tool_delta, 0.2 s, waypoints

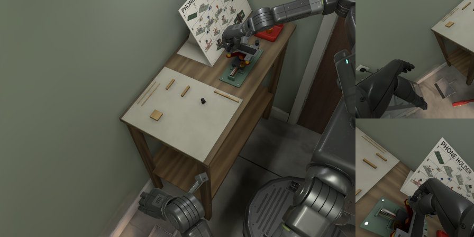R 119 988 975, -6 100 3, -84 -7 54, 0, tips 17 38 123, 16 60 125, 7 45 63, -11 43 56, -22 42 51. L -137 938 294, 0 100 0, 82 0 -57, 96, tips 15 12 123, 21 -106 124, 4 -106 125, -13 -107 122, -28 -104 102. Base. Camera 1926, -9 84 54, 99 10 0

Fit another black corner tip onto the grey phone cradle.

R499498508501500500500t503522490i505475488m500500500r501499500l500500500 L500500500 B500500500
